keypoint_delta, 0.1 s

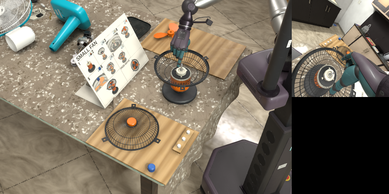R 163 1157 1311, 0 100 0, -38 0 -93, 70, tips 15 -12 123, 15 104 124, 6 43 74, -10 40 66, -21 39 60. Base. Camera 1391, 0 74 68, 100 1 0

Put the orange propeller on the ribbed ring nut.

R500500501482499482520500516t500514502i500483501m500500500r500500500l500500500
